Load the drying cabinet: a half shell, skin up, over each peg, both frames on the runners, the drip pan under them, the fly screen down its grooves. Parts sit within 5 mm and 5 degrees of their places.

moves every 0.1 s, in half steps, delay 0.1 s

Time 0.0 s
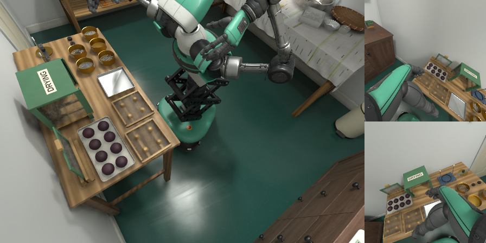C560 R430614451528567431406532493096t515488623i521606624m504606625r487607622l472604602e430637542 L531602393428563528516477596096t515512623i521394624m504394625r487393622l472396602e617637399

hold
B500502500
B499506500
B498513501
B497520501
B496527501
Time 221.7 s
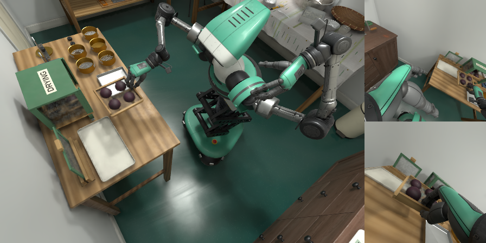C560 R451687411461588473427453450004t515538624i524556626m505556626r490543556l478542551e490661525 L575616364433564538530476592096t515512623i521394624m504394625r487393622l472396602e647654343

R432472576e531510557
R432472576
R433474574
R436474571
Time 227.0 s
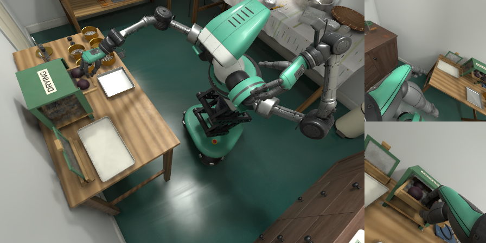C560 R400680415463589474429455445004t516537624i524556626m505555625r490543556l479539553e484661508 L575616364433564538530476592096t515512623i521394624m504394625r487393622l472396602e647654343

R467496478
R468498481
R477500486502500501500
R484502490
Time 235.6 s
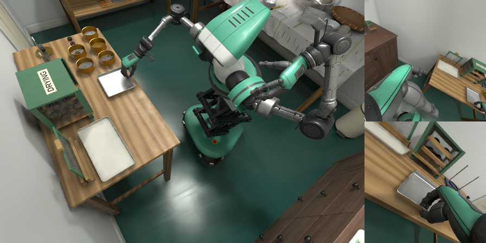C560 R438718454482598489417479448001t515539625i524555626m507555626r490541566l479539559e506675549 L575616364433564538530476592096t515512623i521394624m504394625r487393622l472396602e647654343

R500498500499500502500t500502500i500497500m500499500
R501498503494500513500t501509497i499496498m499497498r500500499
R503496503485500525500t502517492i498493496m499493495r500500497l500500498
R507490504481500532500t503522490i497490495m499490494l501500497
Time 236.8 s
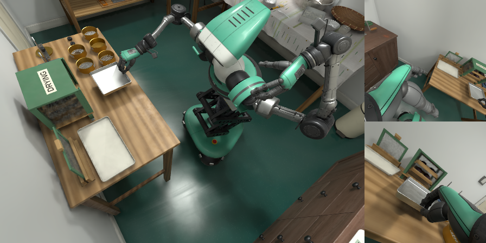C560 R432702441462589473426454451000t515541624i524554625m507555626r490541558l479540552e504673547 L575616364433564538530477592096t515512623i521394624m504394625r487393622l472396602e647654343

R470498439499496502500
R482498464m498488494r500501499l500501499
R494498485
hold
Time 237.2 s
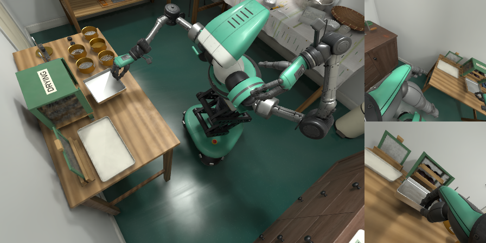C560 R429702435462588473427453450000t515541624i524554625m506555626r490542557l478541551e498670540 L575616364433564538530476592096t515512623i521394624m504394625r487393622l472396602e647654343

Rr499501499l500501499
hold
Rt503519492m499488493l501499502
Rl501499502
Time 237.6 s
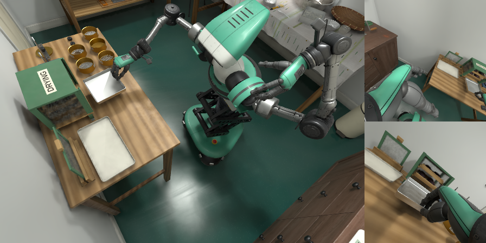C560 R429702435462588472428453450000t515541624i524554625m506555626r490543556l478541552e498670540 L575616364433564538530476592096t515512623i521394624m504394625r487393622l472396602e647654343

Rl501499502
Rl501499501
hold
Rl501499501
hold
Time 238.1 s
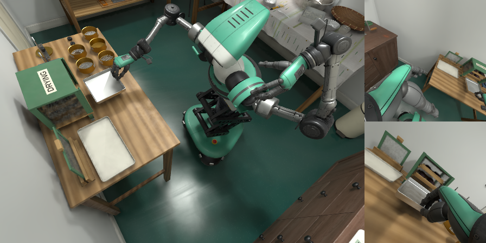C560 R429702435462588472428453450000t515541624i524554625m506554626r490543556l479540553e498670540 L575616364433564538530476592096t515512623i521394624m504394625r487393622l472396602e647654343

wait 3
R491500495499502504500
R481504487498504506500
R475504481
R473502480499502504500
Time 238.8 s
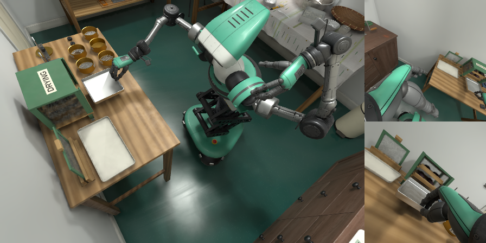C560 R425703432459587472428451451000t515541624i524554625m506554626r490543556l479540553e496670537 L575616364433564538530476592096t515512623i521394624m504394625r487393622l472396602e647654343

R474498483
R477500486
R483500488
R488498492
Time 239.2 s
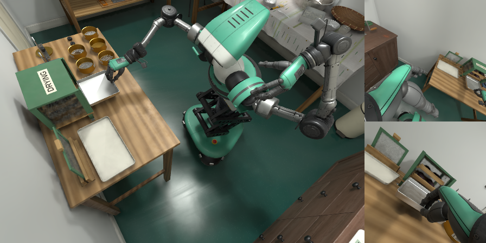C560 R421703429459587472428450452000t515541624i524554625m506554626r490543556l479540553e493670533 L575616364433564538530477592096t515512623i521394624m504394625r487393622l472396602e647654343

hold
hold
hold
R496510499503498499500
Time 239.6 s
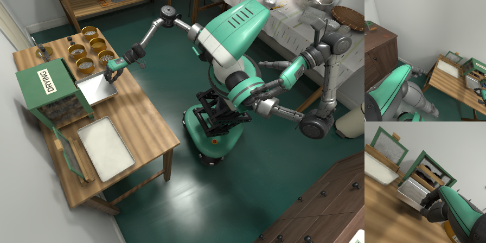C560 R420703429458587472428450452000t515541624i524554625m506554626r490543556l479540553e493670532 L575616364433564538530477592096t515512623i521394624m504394625r487393622l472396602e647654343

R491518497503498497500
R485518493
R482508490
R478500484500500500500
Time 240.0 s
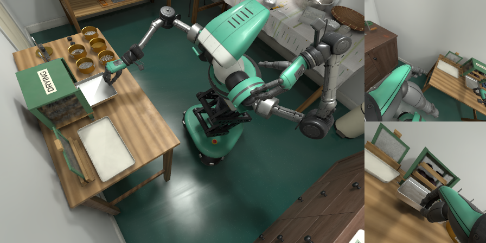C560 R418706427460588473428452450000t515541624i524554625m506554626r490543556l479540553e491670530 L575616364433564538530476592096t515512623i521394624m504394625r487393622l472396602e647654343

R473498480
R465498473
R457500471
R451498469
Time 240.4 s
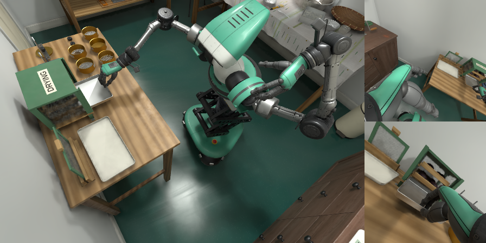C560 R411706423460588474428452450000t515541624i524554625m506554626r490543556l479540553e487669523 L575616364433564538530477592096t515512623i521394624m504394625r487393622l472396602e647654343

R451498469e479492449
R452498467e482492447
R452496467e484490446
R452498467e485498444
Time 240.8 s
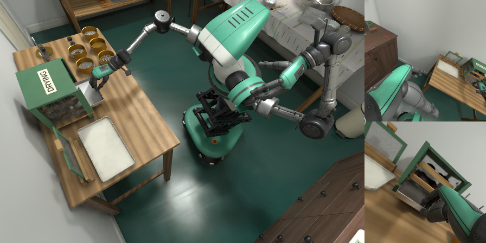C560 R401706416461588474427453450000t515541624i524554625m506554626r490543556l479540553e484668512 L575615364433564538530477592096t515512623i521394624m504394625r487393622l472396602e647654343

R453498469
R458500473
R469504479
R481502487
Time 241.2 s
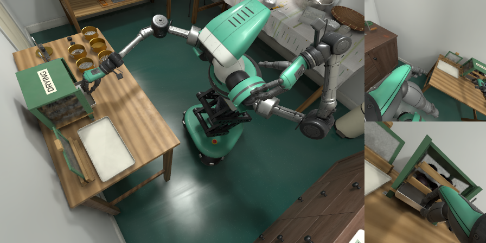C560 R393706410461588474428453450000t515541624i524554625m506554625r490543556l479540553e482668502 L575616364433564538530476592096t515512623i521394624m504394625r487393622l472396602e647654343

hold
hold
R499500502499500502500
hold
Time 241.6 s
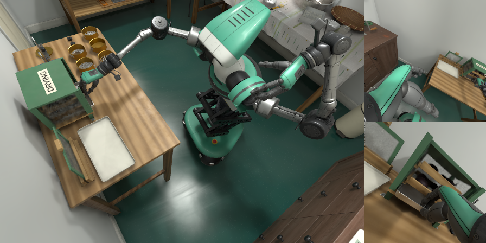C560 R392706410460588473428452450000t515541624i524554625m506554625r490543556l479540553e481668501 L575616364433564538530476592096t515512623i521394624m504394625r487393622l472396602e647654343

hold
hold
Rt501510497i499494498m500494497l500499501
Rt499500500i500499500m500499500l500500501
Rt500499500i500501500m500501500l500501500
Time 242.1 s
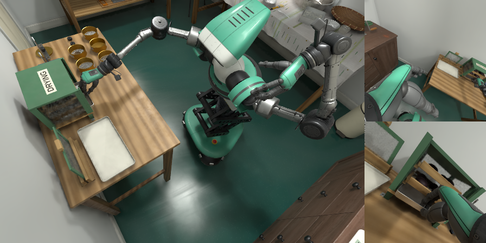C560 R392706410460588473428452450000t515541624i525555626m506555626r490543556l478539553e481668501 L576616364433564538530476592096t515512623i521394624m504394625r487393622l472396602e647654343

Rt500499500i499502500m500502500l500501500
Rt500498499i499502499m500502499
Rt500497500i500502500m500502500
Rt500492500i500507500m500506500r500498503l501499502
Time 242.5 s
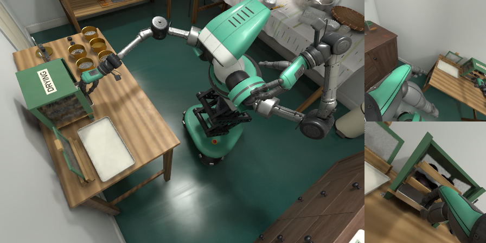C560 R392707410460588473428452450004t515538624i524557625m506558626r489543556l478540553e481669501 L575616364433564538530476592096t515512623i521394624m504394625r487393622l472396602e647654343

Ri500506500r501497504l501499504
Rr500498506
Rl501500503
Rr500500503l500500503
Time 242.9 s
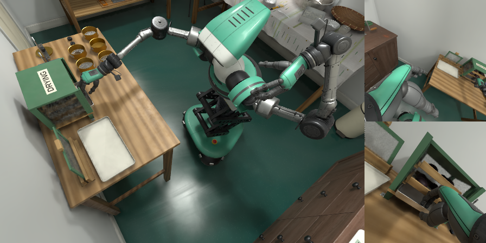C560 R392707410460588473428452450017t514531624i524563625m506563626r490540562l479539558e481669501 L575616364433564538530476592096t515512623i521394624m504394625r487393622l472396602e647654343

Rr500500502l501500502
R502492501r500500502
R502478501r500500502
R509472503497500503500r500500502
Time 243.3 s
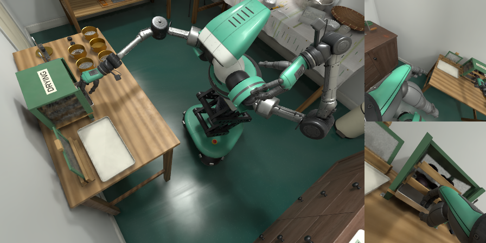C560 R392705410460588473428452450017t515531624i524563625m506563626r490540564l479539559e482668501 L575616364433564538530476592096t515512623i521394624m504394625r487393622l472396602e647654343

R521476512492500510500r500500502
R534490518489500515500m500500499
R541500522485498520500
R537512517486498516500
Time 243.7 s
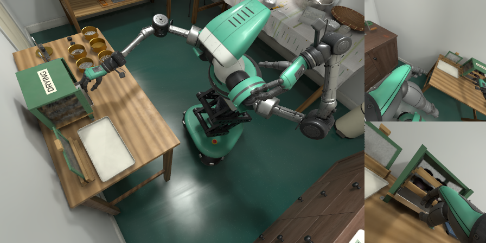C560 R398702413451580466434440455017t515531624i524563625m506563625r490540566l479539559e483671511 L575616364433564538530476592096t515512623i521394624m504394625r487393622l472396602e647654343

R520528511492498510500
R506536502497500503500
R498542499
R498532499
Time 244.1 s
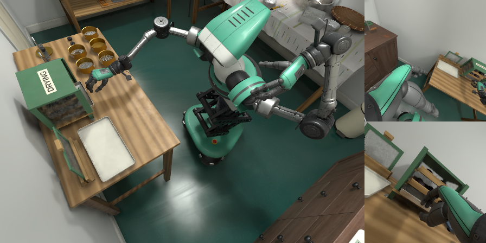C560 R400708413449578464436437456017t515531624i524563625m506563625r490540566l479539559e484678515 L575616364433564538530476592096t515512623i521394624m504394625r487393622l472396602e647654343

hold
R500502500
hold
hold
R497502497t500496500i500503500m500503500
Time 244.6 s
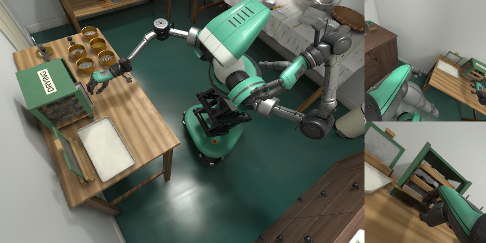C560 R399710413449578464436437456017t515531624i524563625m506563625r490540566l479539559e483679514 L576616364433564538530476592096t515512623i521394624m504394625r487393622l472396602e647654343

R493502496t500491500i500509500m500509500
R488502492t500488500i500512500m500512500
R485504489
R483504488
